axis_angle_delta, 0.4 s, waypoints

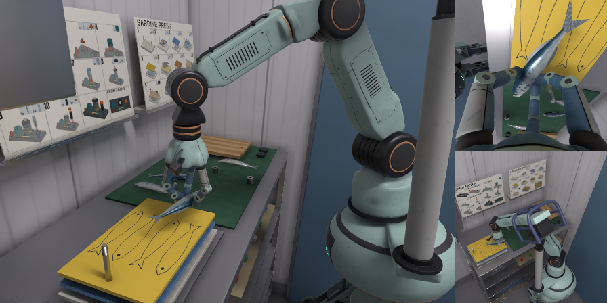R 402 295 1040, 1 -1 -100, 96 -28 1, 20, tips 0 -25 146, 7 12 141, -6 13 141. Base. Camera 123 815 1381, 31 -88 -36, -94 -35 4

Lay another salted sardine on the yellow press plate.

position: 3.2 6.0 -2.3; rotation: 0.06 0.01 1.00 17.1; gripper: 0.5; thumb: 0.0 2.3 -1.1; index: -1.1 -1.4 -1.0; middle: 0.9 -1.4 -0.9
base: -0.1 0.0 0.0
